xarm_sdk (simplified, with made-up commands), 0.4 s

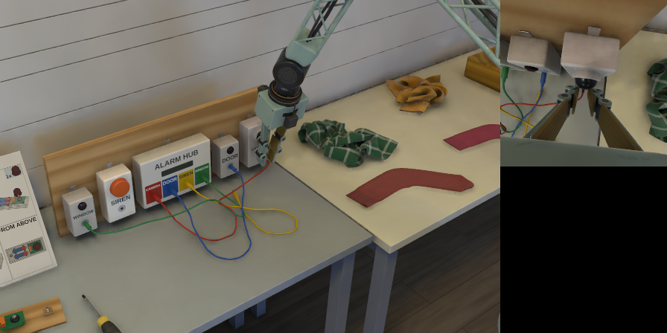R 254 -847 76, 0 -28 -96, -100 1 0, 23. Camera 1257 413 1127, -50 -66 -56, -80 59 1
arm.set_servo_cartesian([253.7, -846.5, 76.4, -179.8, -16.1, -90.9])
arm.set_gripper_position(110)

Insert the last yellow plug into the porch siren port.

arm.set_servo_cartesian([281.9, -811.6, 103.6, -179.6, -13.9, -97.8])
